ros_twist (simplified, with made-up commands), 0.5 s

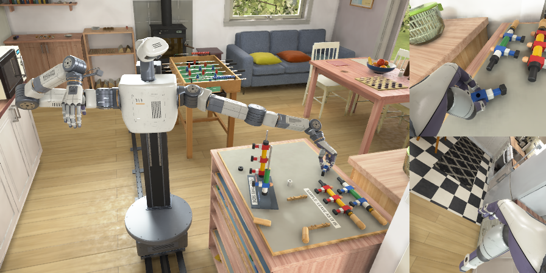R 360 -270 355, 0 0 -100, 100 0 0, 96, tips 15 -12 123, 21 106 124, 4 106 125, -13 107 122, -28 104 102. L 366 887 32, 39 -18 -90, -60 -80 -10, 4, tips 15 -33 124, 16 -60 125, 6 -44 68, -9 -40 60, -21 -40 55. Base. Camera 1567 101 932, -86 11 -49, 12 99 2

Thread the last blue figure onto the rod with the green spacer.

right_twist: {linear: {x: 0.000, y: 0.000, z: 0.000}, angular: {x: 0.00, y: 0.00, z: 0.00}}
right_gripper: {position: 0.096}
right_thumb: {thumb_x: 0.000, thumb_y: 0.000, thumb_z: 0.000}
right_index: {index_x: 0.000, index_y: 0.000, index_z: 0.000}
right_middle: {middle_x: 0.000, middle_y: 0.000, middle_z: 0.000}
right_ring: {ring_x: 0.000, ring_y: 0.000, ring_z: 0.000}
right_little: {little_x: 0.000, little_y: 0.000, little_z: 0.000}
left_twist: {linear: {x: 0.026, y: -0.046, z: 0.094}, angular: {x: -0.01, y: 0.01, z: -0.21}}
left_gripper: {position: 0.000}
left_thumb: {thumb_x: 0.001, thumb_y: -0.002, thumb_z: -0.002}
left_index: {index_x: 0.000, index_y: 0.000, index_z: 0.000}
left_middle: {middle_x: 0.000, middle_y: 0.000, middle_z: -0.006}
left_ring: {ring_x: -0.001, ring_y: -0.002, ring_z: -0.005}
left_little: {little_x: -0.001, little_y: -0.002, little_z: -0.007}
cmd_vel: {linear: {x: 0.000, y: 0.000}, angular: {z: 0.000}}
